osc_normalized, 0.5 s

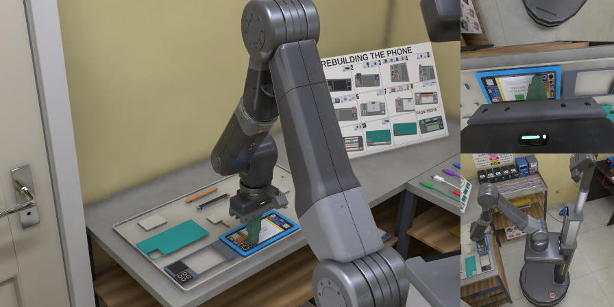R 495 12 26, 0 0 -100, -37 93 0, 0. Base. Camera -556 429 866, 83 -28 -48, -32 -95 1

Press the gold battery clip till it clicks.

[-0.007, 0.000, -0.065, 0.000, 0.000, 0.000, 1.00, 0.000, 0.000, 0.000]
